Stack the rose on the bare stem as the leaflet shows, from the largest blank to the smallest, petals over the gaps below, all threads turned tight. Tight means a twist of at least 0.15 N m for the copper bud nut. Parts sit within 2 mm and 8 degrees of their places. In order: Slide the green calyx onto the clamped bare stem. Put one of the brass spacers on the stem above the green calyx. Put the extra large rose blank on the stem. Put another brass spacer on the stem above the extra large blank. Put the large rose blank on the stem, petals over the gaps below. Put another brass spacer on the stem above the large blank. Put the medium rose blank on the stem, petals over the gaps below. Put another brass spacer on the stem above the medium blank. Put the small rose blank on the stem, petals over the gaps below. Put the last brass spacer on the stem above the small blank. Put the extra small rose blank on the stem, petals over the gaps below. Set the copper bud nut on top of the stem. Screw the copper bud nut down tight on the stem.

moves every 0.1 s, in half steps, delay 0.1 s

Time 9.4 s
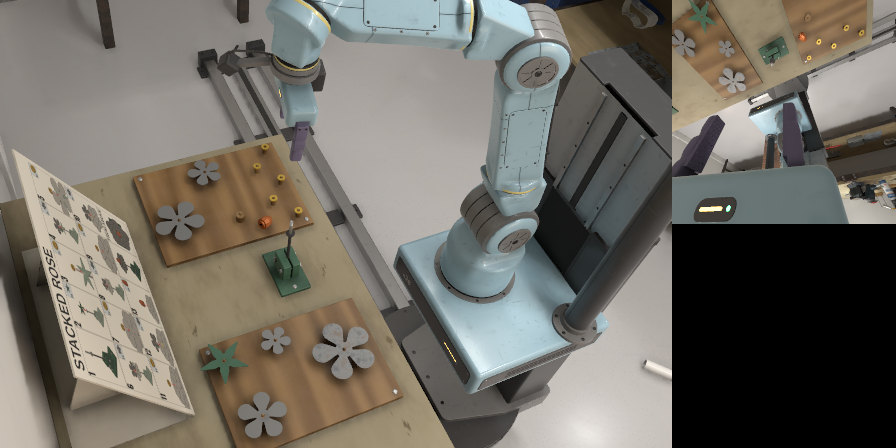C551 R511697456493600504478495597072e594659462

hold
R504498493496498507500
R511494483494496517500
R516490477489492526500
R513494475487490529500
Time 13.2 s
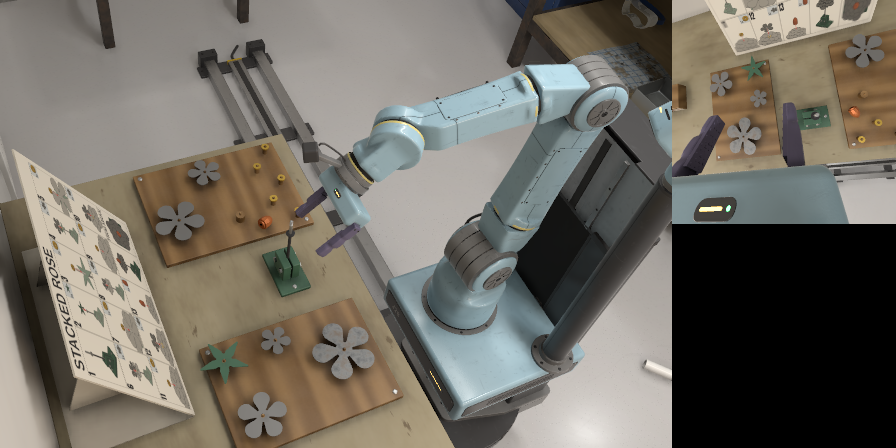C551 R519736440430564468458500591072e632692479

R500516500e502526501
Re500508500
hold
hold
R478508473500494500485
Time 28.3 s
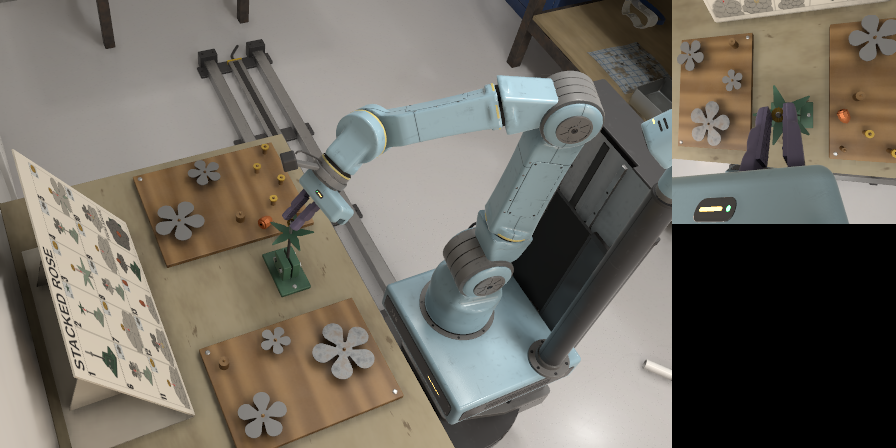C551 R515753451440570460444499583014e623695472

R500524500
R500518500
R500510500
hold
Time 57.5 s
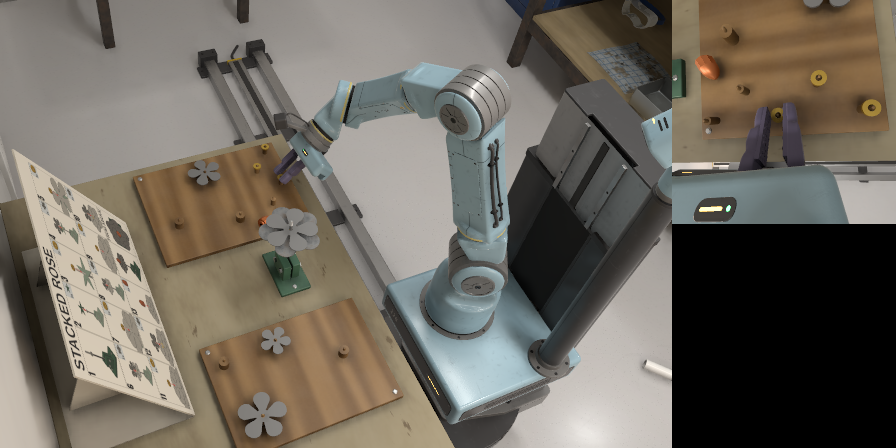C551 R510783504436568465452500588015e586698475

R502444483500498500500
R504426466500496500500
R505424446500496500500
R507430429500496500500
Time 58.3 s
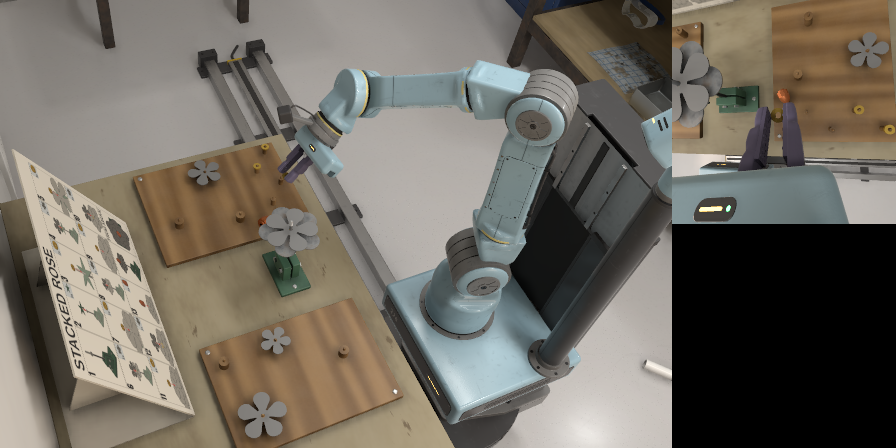C551 R512759483438568462448500585015e612694471

R508462405500494500500
R509468404500496500500
R509480408500496500500
R508494428
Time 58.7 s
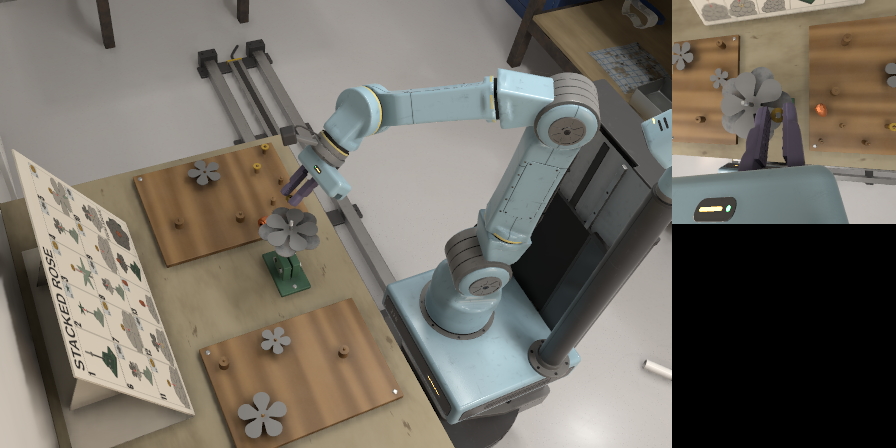C551 R514749460439568460445499583015e622695471

R505508451
R504512475
hold
hold
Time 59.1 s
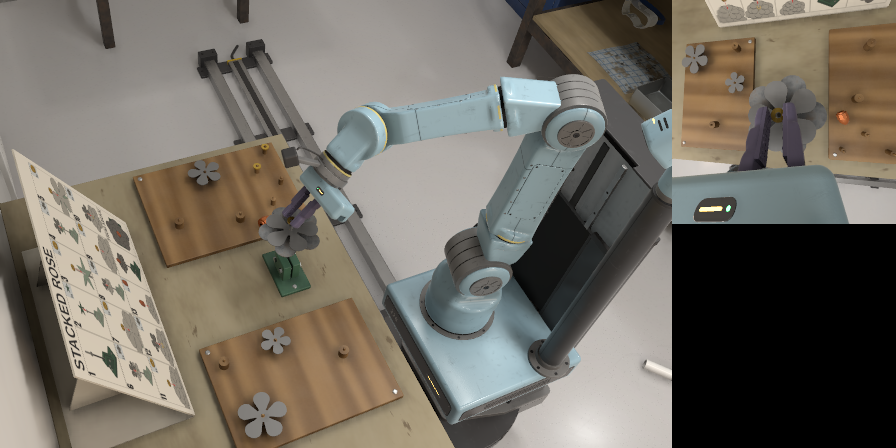C551 R515751451439568459444500583015e624695470

hold
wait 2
R497502501
R497504501
R500508500
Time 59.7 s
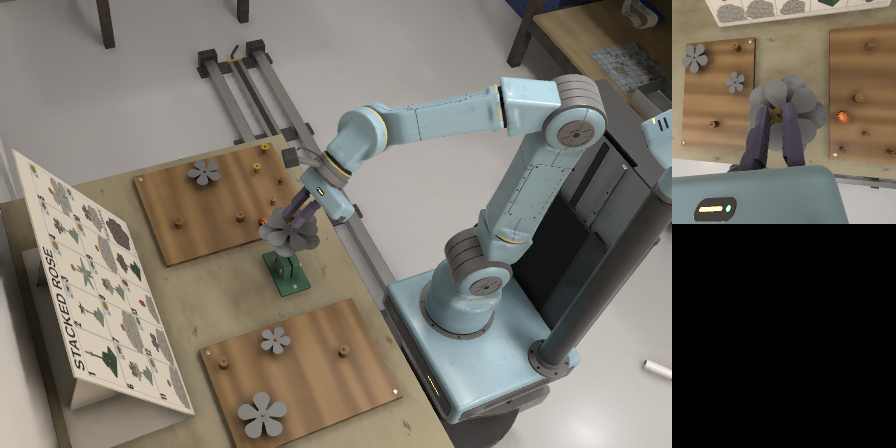C551 R515751451439568459444500583015e624695470

R500512500
R500514500
R500516500
R500516500
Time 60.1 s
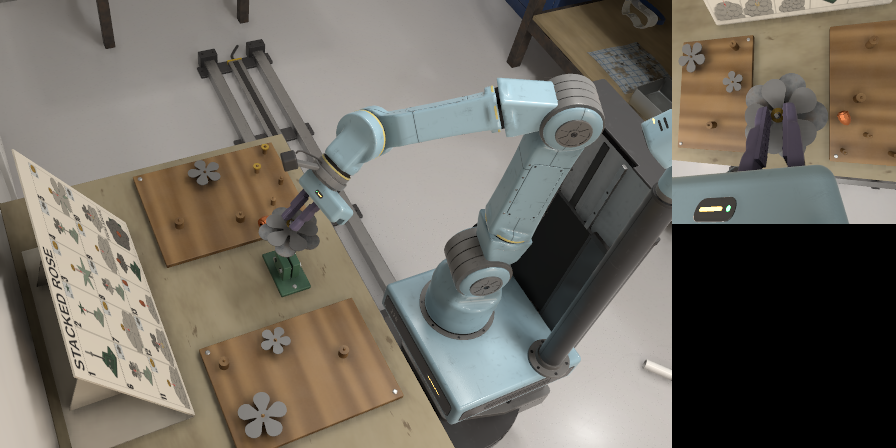C551 R515753451439568459444500583015e623695470

R500512500
R500508500
hold
hold
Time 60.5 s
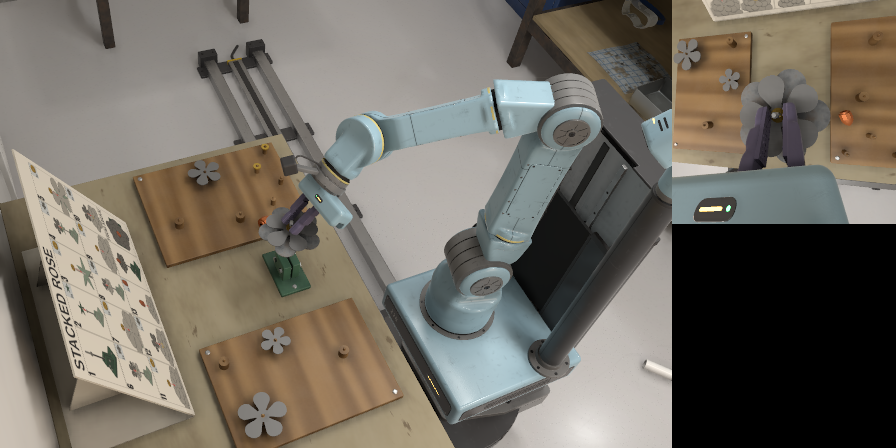C551 R515756451439568459444500583015e622695470

hold
R500500500500500500540
R500500500500500500540
R499500502500500500540
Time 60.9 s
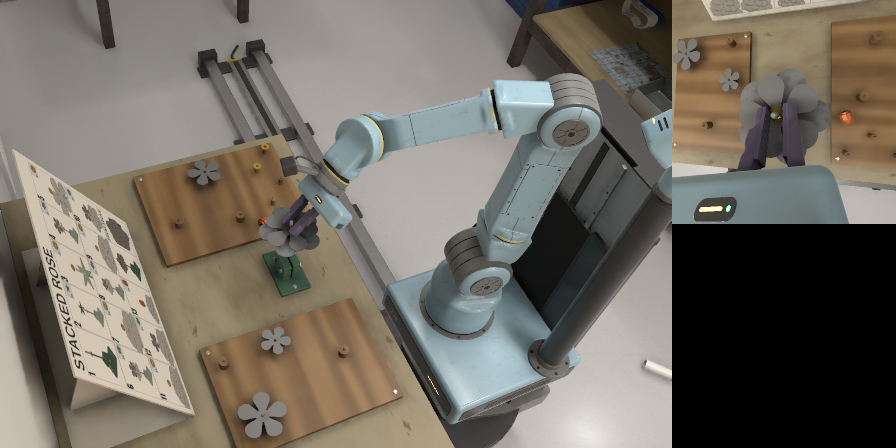C551 R515756451439568459444500583019e622695470

R499500502500500500540
R500500500500500500529
hold
hold
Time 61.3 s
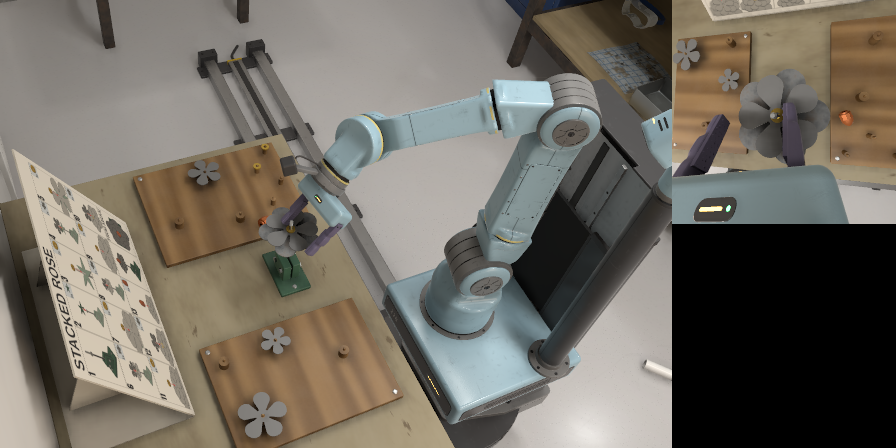C551 R515756451439568459444500583067e622695470

hold
R500498500
R499492502
R499472502
R499444502
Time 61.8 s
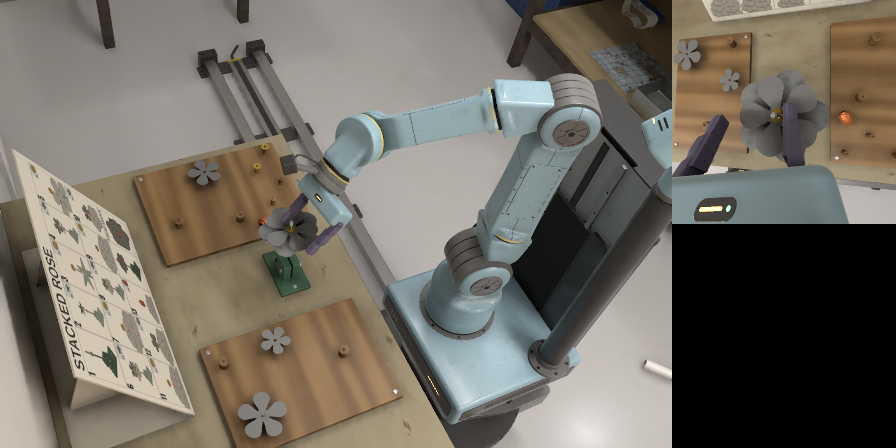C551 R515755452440568459444500583067e622695470

R499444477500496500500
R494470438500490500500
R491502408498486499500
R490524398497480501500
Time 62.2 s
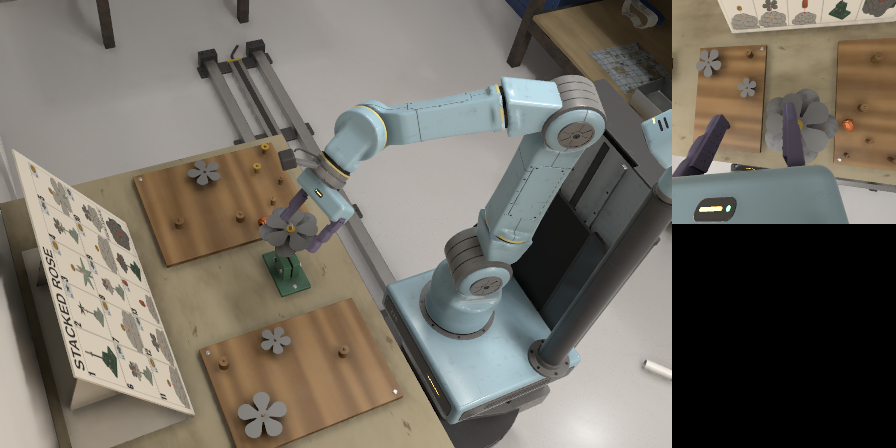C551 R513746443441568456440500580067e623695469

R491538394496476503500
R491546399496478503500
R492548402499478502500
R491550403499476502500
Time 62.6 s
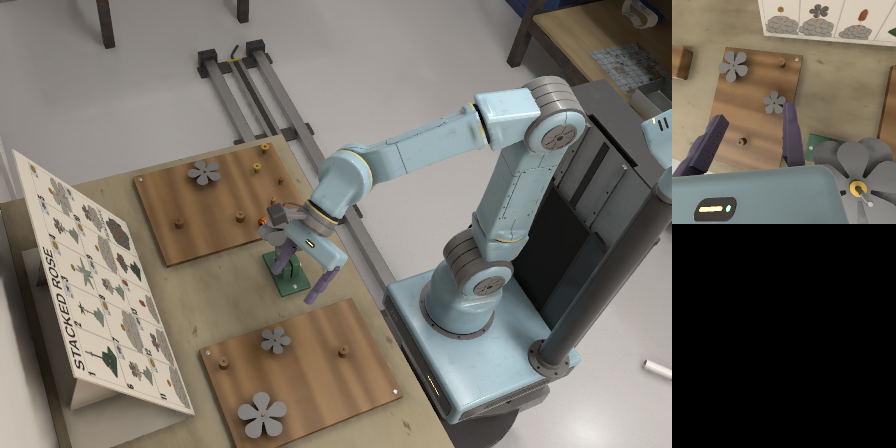C551 R511754421449567446428500569067e614694467

R490552402496476503500
R490554405496478503500
R489558409497478501500
R490560414497478501500
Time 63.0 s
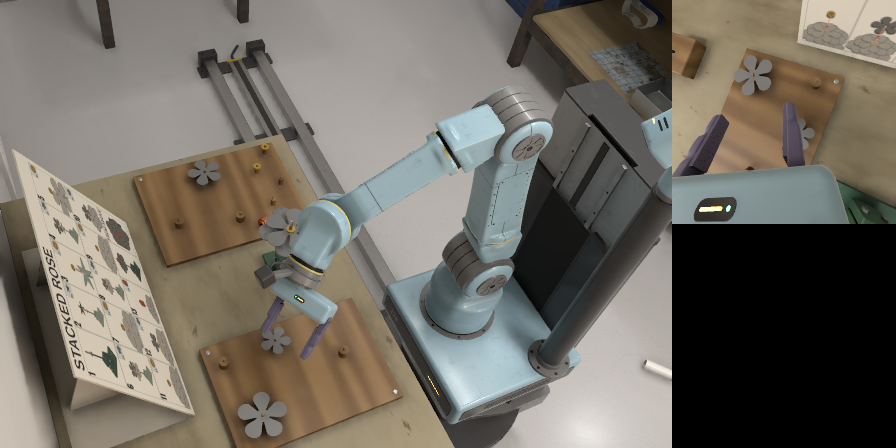C551 R509766400458566437417500556067e599695461

R488558431497484501500
R491548452497492501500
R493532474
R498514490
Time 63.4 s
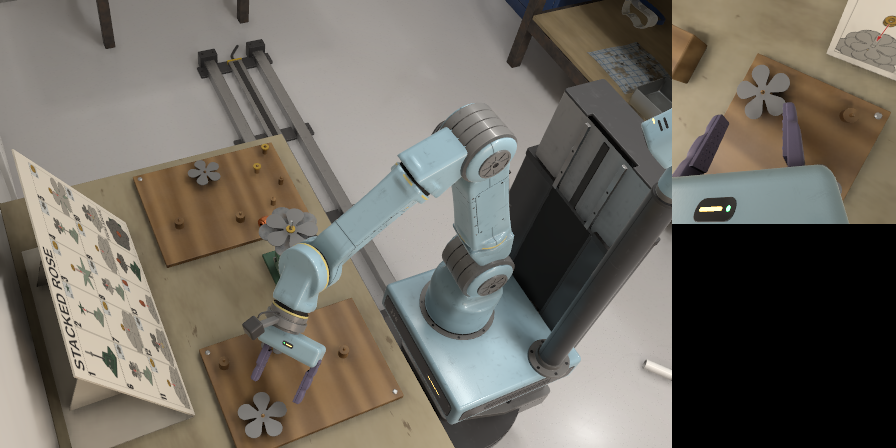C551 R507777386464565433412501547067e585699453

hold
hold
hold
R495516493
R491532486
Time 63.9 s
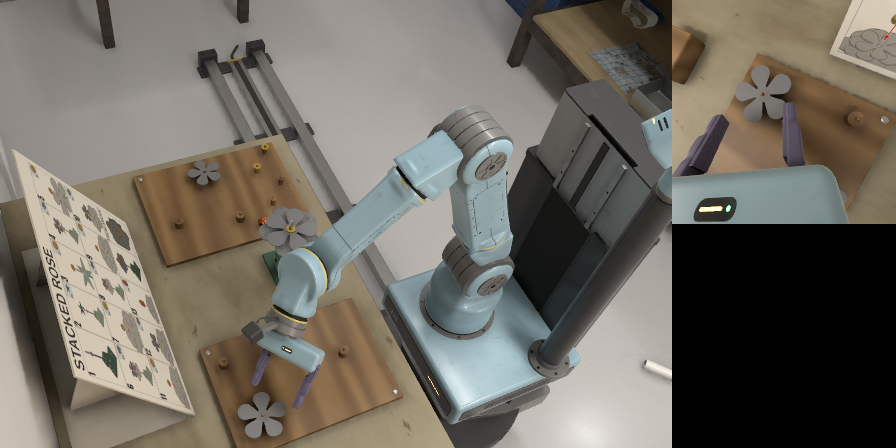C551 R507778386464565433412500547067e583700453

R491534486
R497522494499502502500
R499510497
R501502498500500500500
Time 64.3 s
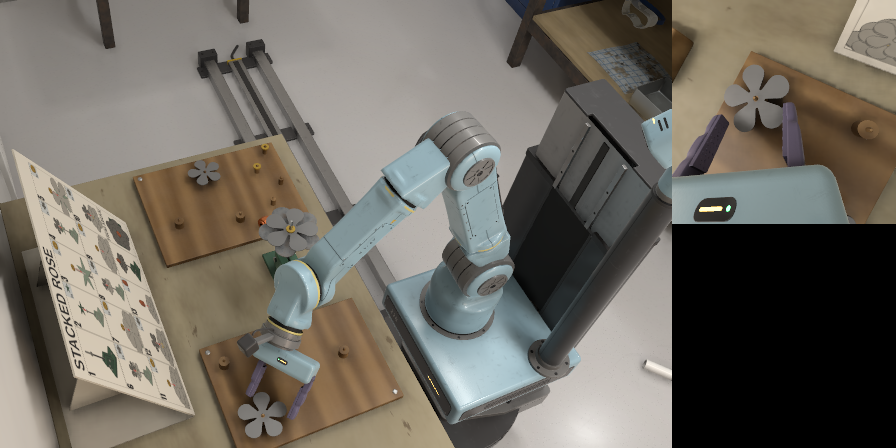C551 R505784383463564433412500548067e579702450

R501500498
hold
hold
R502500501500500500484
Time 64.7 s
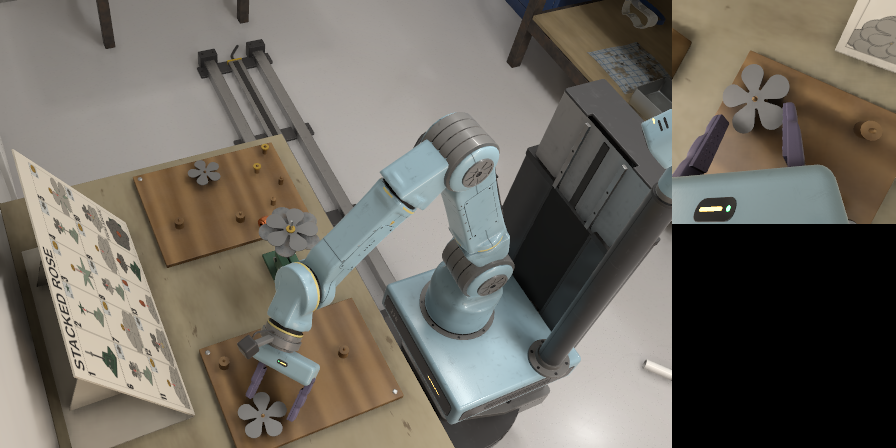C551 R505785383463564433412500548067e578702450

hold
R500500500
hold
hold
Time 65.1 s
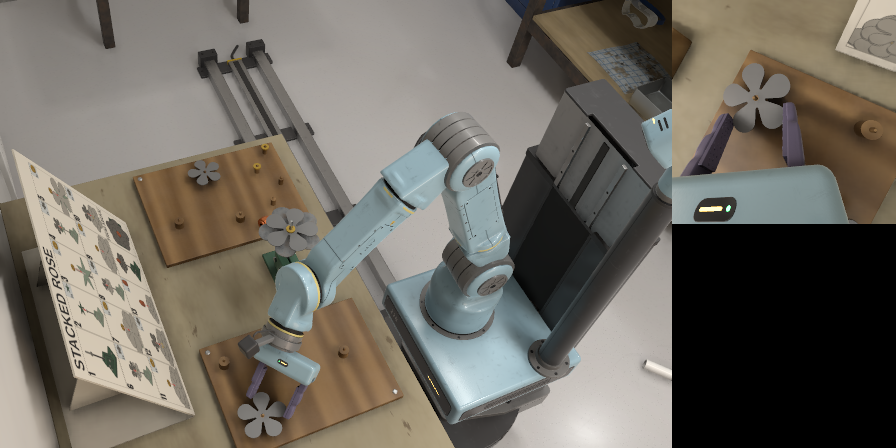C551 R505785383463564433412500548059e579702450

hold
R500498500500500500490
R500492500
R501480503
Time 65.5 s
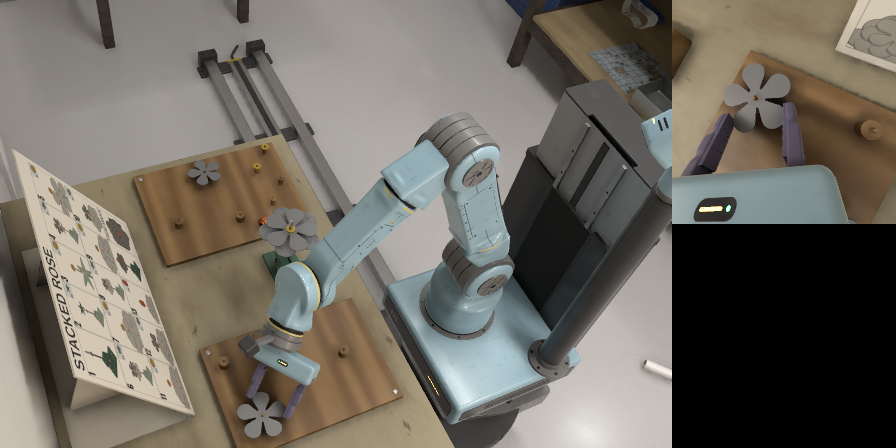C551 R505785383464565433412500548058e579702450

R501458512500498500500
R502438526500496500500
R504430549500492500500
R504430567500490500500
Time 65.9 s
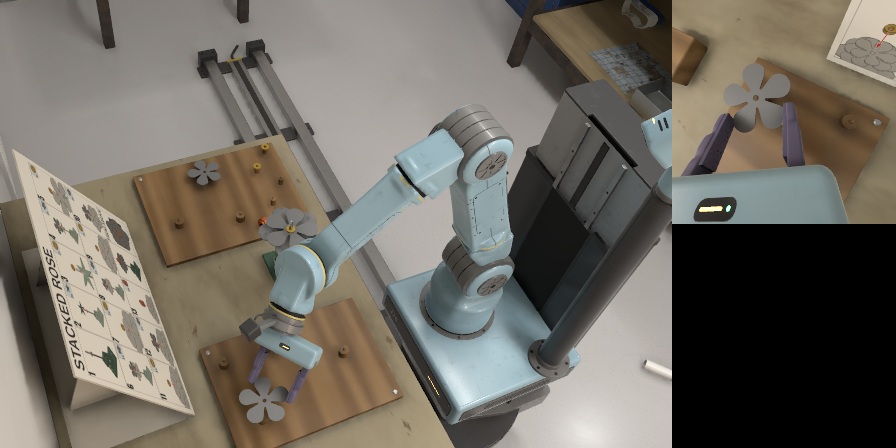C551 R506774387465564432411500546058e584700453

R503436581500490500500
R505444586500488500500
R506450589500488500500
R505454590500488500500
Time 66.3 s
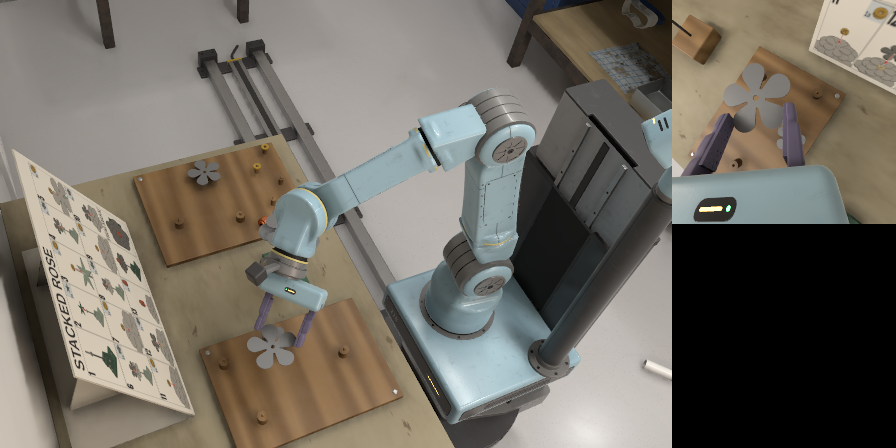C551 R507761405471564429408500538058e593697460

R504460592500488500500
R504462597500488500500
R504466597500488500500
R504470597500488500500
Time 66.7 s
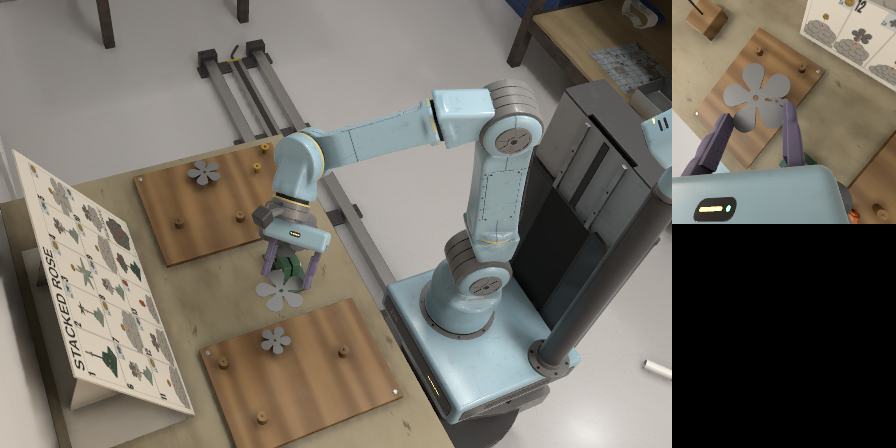C551 R509752425477564427405500530058e597696465

R503474598498488499500
R504482597498488499500
R504494592500490500500
R503504581500494500500
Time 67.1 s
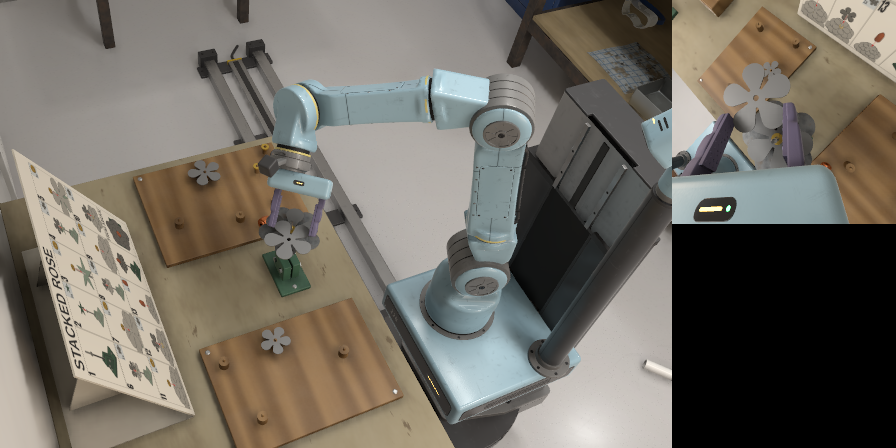C551 R510748446483564425402500522058e596696468

R501516555
R501522530
R500516509
hold
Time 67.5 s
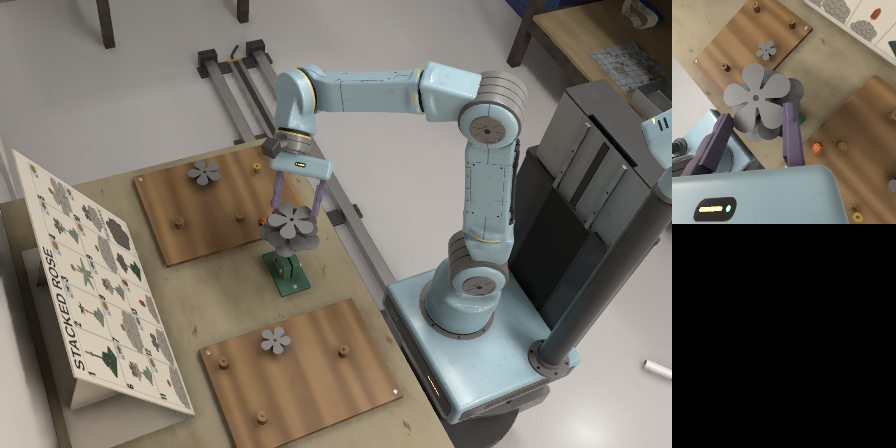C551 R511751456485565425402500520058e593696470

hold
hold
R500504500
R499506502
hold
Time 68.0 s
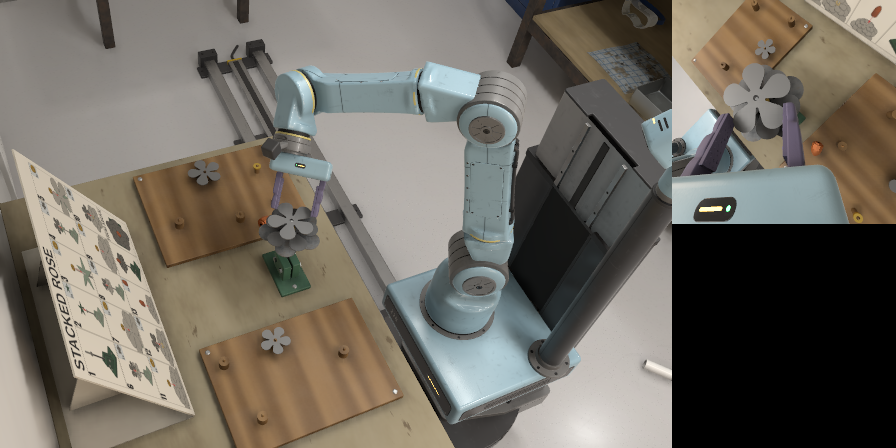C551 R511752456485565425402500520058e592696470

hold
R500502500
hold
R500506500
R500510500
R500514500
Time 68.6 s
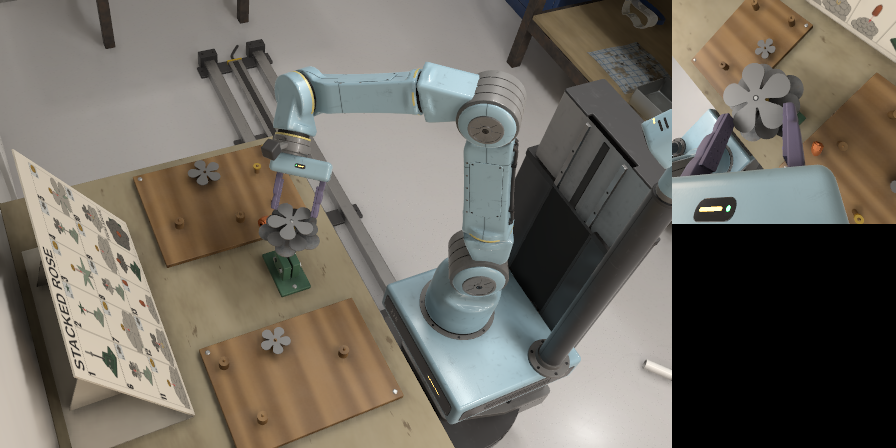C551 R511752456485564425402500520058e592697470

R500516500
R500512500
R500508500
hold
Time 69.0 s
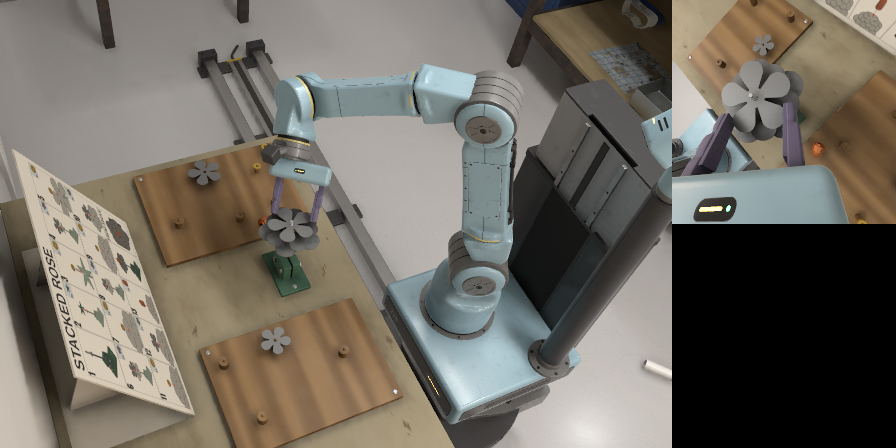C551 R511755456485564425402500520058e591697470

hold
R500500500
hold
R500500500500500500510
R500500500500500500508
R499500502
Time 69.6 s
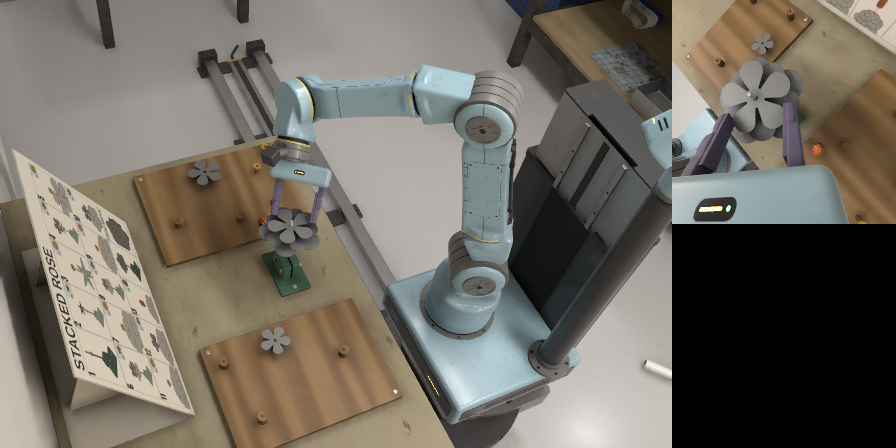C551 R511756456485565425402500520059e591697470

hold
hold
R498494499
R498490504
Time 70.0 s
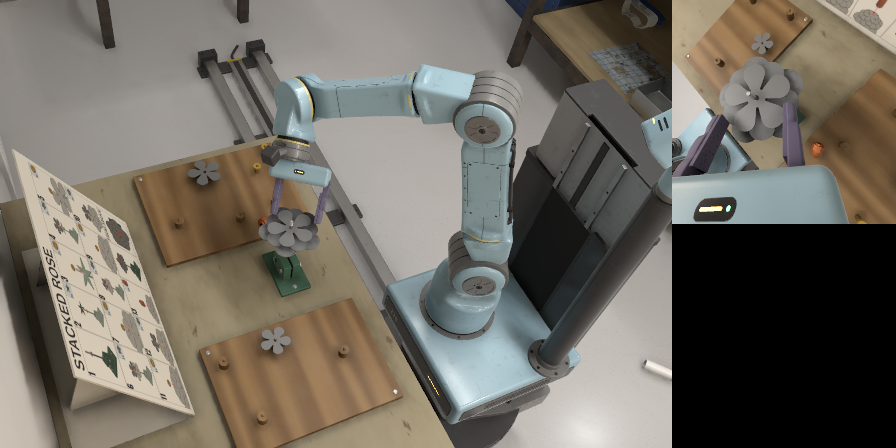C551 R510756456485565425402500520066e591697470

R501488530500508500500
R501486559500516500500
R499494576500526500500
R495506580500532500500
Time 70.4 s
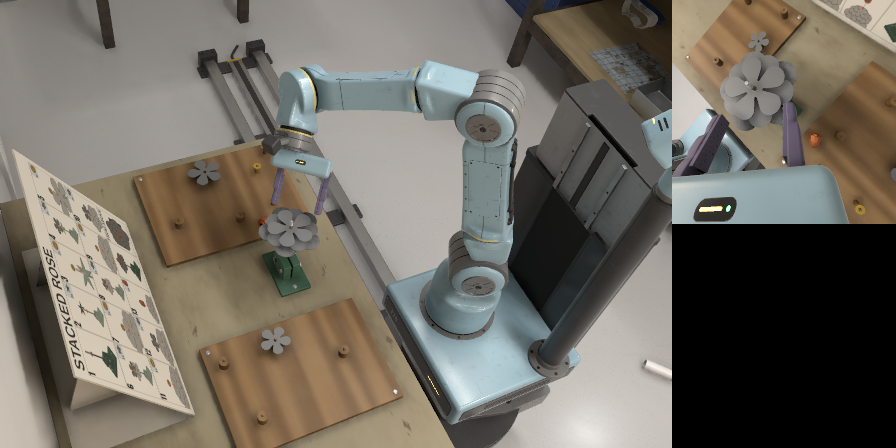C551 R511753462481565426403500526066e592697471

R495516580501536498500
R493520580503536499500
R493524580503536499500
R492526577500536500500
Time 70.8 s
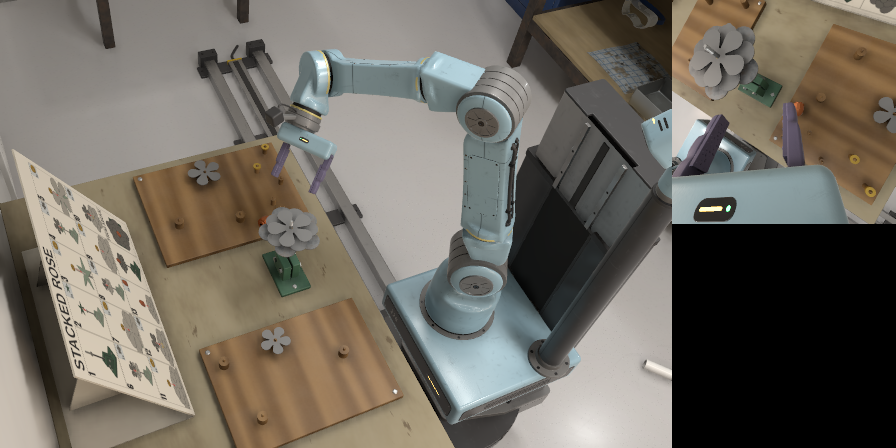C551 R509756480463565434413500549066e594696473

R491532579500536500500
R489534578503536499500
R489536573503534499500
R488538571501534498500
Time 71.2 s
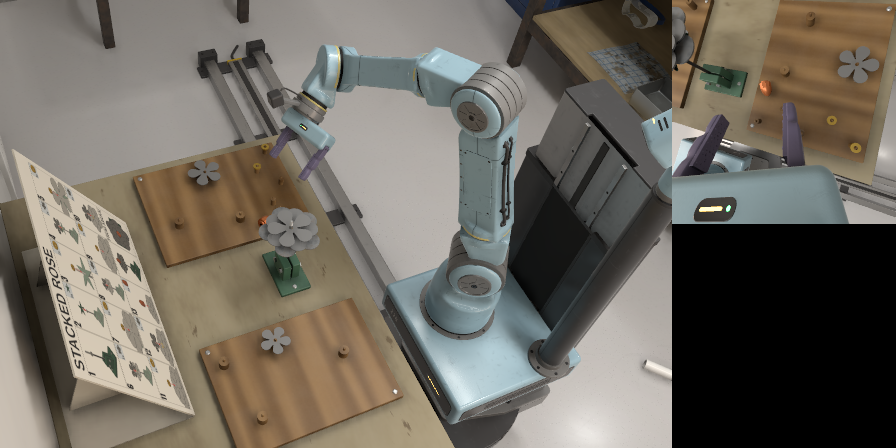C551 R508762497447566447429500571066e591697476

R485546569501536498500
R483550559502534501500
R484550539502522501500
R485544521
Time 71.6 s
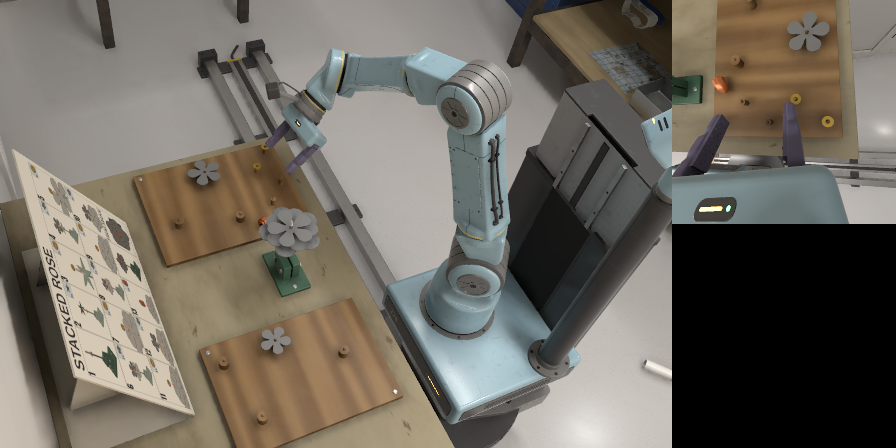C551 R505772511435566462450500586066e586699478

R489528508
hold
hold
hold
